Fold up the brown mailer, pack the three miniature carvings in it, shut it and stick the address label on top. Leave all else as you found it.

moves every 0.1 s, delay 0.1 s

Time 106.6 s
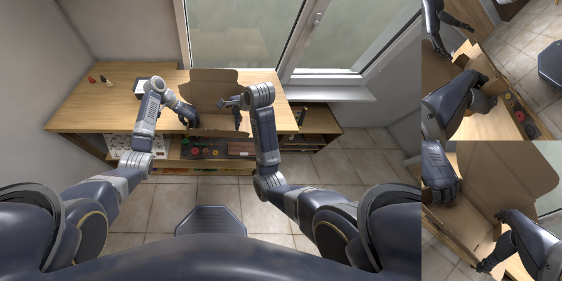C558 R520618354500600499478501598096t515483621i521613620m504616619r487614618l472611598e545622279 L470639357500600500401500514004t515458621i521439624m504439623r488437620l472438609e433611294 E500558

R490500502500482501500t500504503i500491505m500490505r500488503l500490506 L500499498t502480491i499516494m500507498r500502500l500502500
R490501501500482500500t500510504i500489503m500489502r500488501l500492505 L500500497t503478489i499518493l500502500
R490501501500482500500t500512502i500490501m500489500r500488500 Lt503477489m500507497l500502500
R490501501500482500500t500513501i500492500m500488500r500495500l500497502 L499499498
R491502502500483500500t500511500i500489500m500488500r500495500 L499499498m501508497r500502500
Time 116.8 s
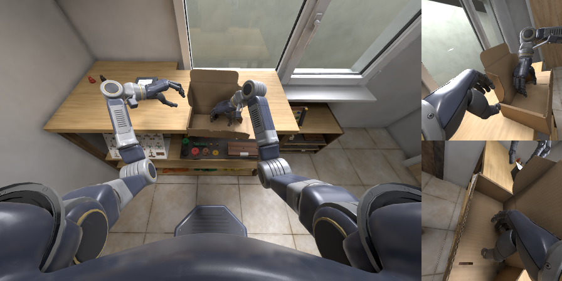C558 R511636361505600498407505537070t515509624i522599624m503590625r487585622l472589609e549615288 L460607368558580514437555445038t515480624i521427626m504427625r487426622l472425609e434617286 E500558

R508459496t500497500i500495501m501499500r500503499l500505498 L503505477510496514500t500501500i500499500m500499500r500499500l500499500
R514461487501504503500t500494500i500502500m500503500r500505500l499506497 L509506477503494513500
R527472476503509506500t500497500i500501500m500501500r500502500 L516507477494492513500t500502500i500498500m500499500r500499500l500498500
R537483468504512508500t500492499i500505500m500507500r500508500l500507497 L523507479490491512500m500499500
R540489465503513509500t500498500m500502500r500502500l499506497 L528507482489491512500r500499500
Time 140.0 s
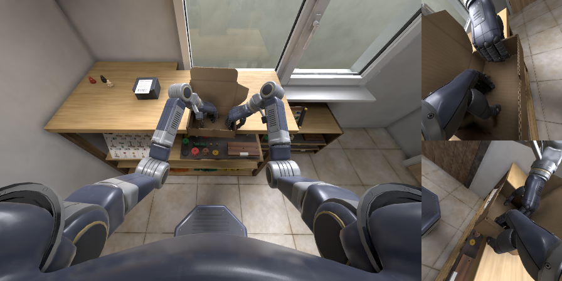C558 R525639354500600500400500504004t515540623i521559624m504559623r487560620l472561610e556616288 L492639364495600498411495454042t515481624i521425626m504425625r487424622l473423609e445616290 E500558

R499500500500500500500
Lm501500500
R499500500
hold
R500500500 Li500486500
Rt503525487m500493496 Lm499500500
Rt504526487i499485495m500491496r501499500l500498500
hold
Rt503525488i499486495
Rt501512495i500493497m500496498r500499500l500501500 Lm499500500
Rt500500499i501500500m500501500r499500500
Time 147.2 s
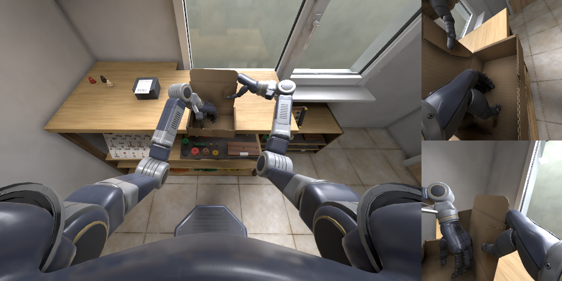C558 R513604380423563506452436560034t519521625i521570626m504570625r487571621l473573610e548612293 L492639364495600498411495454042t515481624i521425625m504425625r487424622l473423609e445616290 E500558

Rt497506499 Lm500501500
Rt497505499
R506500499499501499500t497504499i499502500m500501500r500501500l500501500
R520500497496503499500i499501500r500499500l500500499
R531501497494505499500t497500499i499503500m500502500r500502500l500502500 Lm500499500
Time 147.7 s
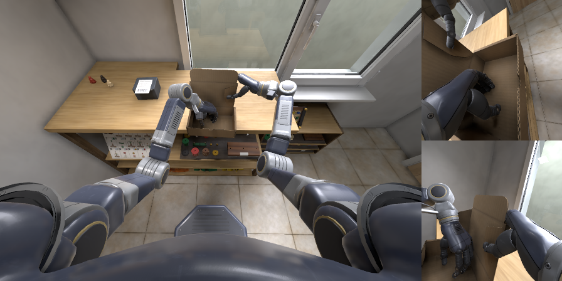C558 R515604379423563506453437561031t516525624i521571626m504570625r487571621l473573610e549613293 L492639364496600498411495454042t515481624i521424625m504426625r487424622l473422609e446616290 E500558

R535500496495505500500t497501499i500501500m501500500r500500501l500499500
R534500495497503500500t498497499i500503499m500502500r500503500l500502500
R533500494t501496501i501501500 Li500490501
R524500496
R510500498
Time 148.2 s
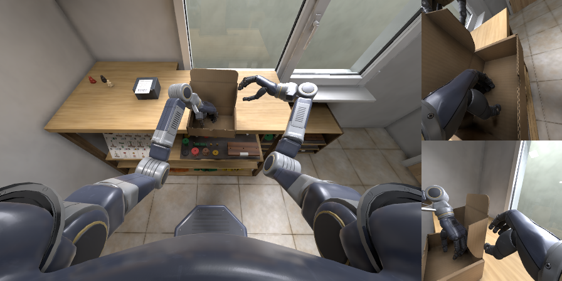C558 R533604376423564507457441568036t514522624i521574625m504572626r487573622l473575609e555613292 L492639364496600498411495454042t515481624i521424625m504425625r487424622l473422609e446616290 E500558

Rt501499500i500499500 Li500490502
hold
hold
R501501499499501499500l500501500 L499513497
R504500489500504494500t500497500i500503500m500503500r500503500l500503500 L499507497
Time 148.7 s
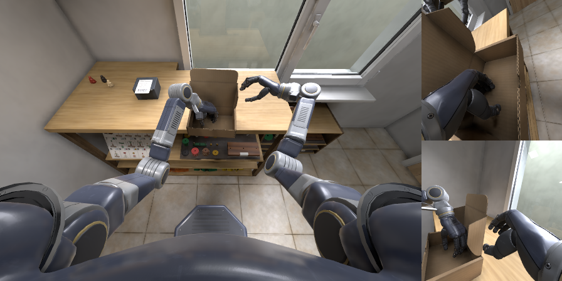C558 R534604376423564506456441568037t515521624i521573625m504573626r487574621l473575609e556613292 L493639364496600498411495454042t515481624i521425626m504425625r487424622l473422609e446616290 E500558

R507500478501507488500t500496500i500504500m500504500r500504500l500504500 L499499498
R508499473501508486500t500495500i500505500m500506500r500505500l500505500 L500492498i501490500
R508498471500509486500m500503500r500503500l500503500 L501482499
R508498470500509486500t500495500i500505500m500505500r500505500l500504500 L500468498i500507499
R507498471501508486500t500497500i500503500m500503500r500503500 L500459497500498500500i499496499m500501500
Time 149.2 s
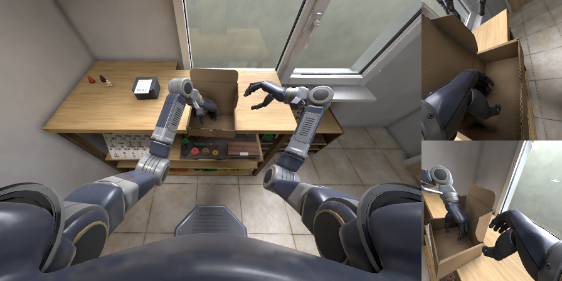C558 R539605363442579517454451574048t515516624i521578625m504578626r487579621l473581609e554620282 L492633362493600496412492454047t515481624i522415627m504425625r487424622l473422609e446614291 E500558

R507499472501508485500t500494500i500506500m500506500r500506500l500504500 L500467493502494498500i499503499
R507500473501508485500t500497500i500503500m500503500r500503500l500503500 L501481490504489497500t500499500i500504499r500501500l500501500
R507500473500508486500t500493500i500506500m500506500r500506500l500504500 L502491487504486496500i500510499
R507500472500508486500t500497500i500503500m500503500r500503500l500504500 L503495486505485496500t500496500i500499500m500502500l500502500
R507501472500508485500t500493500i500506500m500506500r500506500l500506499 L503498486505484496500t501485498i500502500m500505499r500501500
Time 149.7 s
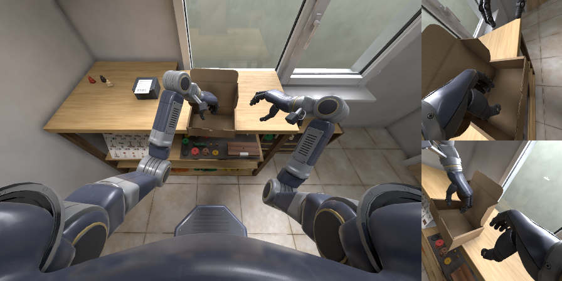C558 R544605349469592525455462581062t515508624i521585626m504586626r487586622l473587609e553625271 L493620358498600501421499439042t515481624i521423625m504426625r487425622l473423609e447615290 E500558

R507501475501508487500 L503499485506483495500t500499500m499500500r500501500
R504500484500505492500l500503499 L502499485506483495500t500495499i500508499m500501500
L503498484505484496500t499507501i500505500m500499501r500501500l500501500
L503498485505484496500t500504501
L504499485506484496500t500504501i500501500r500502500l500501500
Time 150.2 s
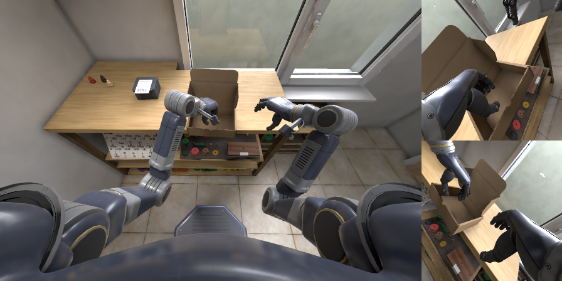C558 R547605340486595528458469585072t515503624i521590626m504590626r487591622l473593608e552627265 L495619351505599512444513418034t515476624i521427625m504428625r487426622l473425609e447623277 E500558

L503500485506484496500i500501500
L503501486505485496500t500498500i500503500m500502500r500503500l500503500
L503508488504488496500t500494499i500502500m500502499
L502515490504491497500t500498500m500502500
L501511493502495499500t500494499i500502500m500502500
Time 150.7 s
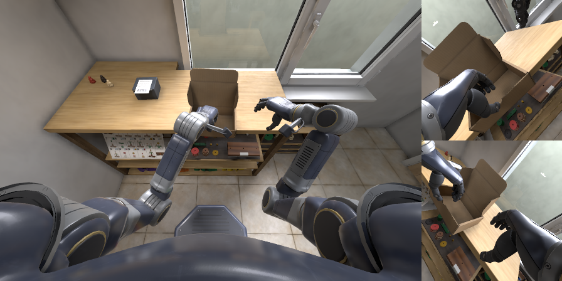C558 R547605341486595527458469585072t515503624i521590626m504590626r487591622l473593608e552627266 L497622345508597523470524408031t515475624i521430625m504429625r487430622l473427609e447628265 E500558

Lt500502500i500501500m500501500
L499500499
L499500500500500500500i500499500
Lm500499500
hold
R500499498
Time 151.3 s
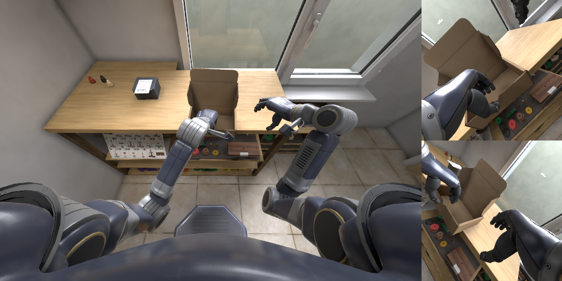C558 R547605341486595527458469585072t515503624i521590626m504590626r487591622l473593608e552627266 L497623344507597524473526407031t515476624i521430625m504430625r487430622l473428609e446629260 E500558

R499498497
R499499498
hold
hold
hold
L500510499t500498500i500501500m500501500r500502500l500502500
